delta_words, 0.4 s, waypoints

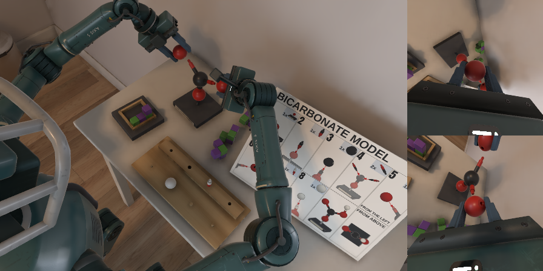R 100 641 574, -28 65 71, 23 -67 70, 40. L -25 633 687, 66 75 1, 74 -66 13, 42. Base. Camera 839, 6 85 53, 100 -7 0

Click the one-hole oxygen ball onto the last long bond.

R left 10 down 5 away 5 tipaway 0 close 10 L right 12 down 14 away 13 tipaway 0 close 10 B500500500
